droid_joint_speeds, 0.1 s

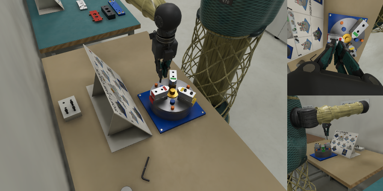R joints 98 37 79 115 93 82 -154, 648 -53 256, 1 -1 -100, -78 62 -1, 6. Torso joints 804. Base. Camera 1197 247 832, -53 -37 -76, -58 81 1

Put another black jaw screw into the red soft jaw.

[-0.09, -0.04, -0.08, -0.01, -0.10, -0.09, -0.40, 1.00, -0.001, 0.000, 0.000, 0.00]
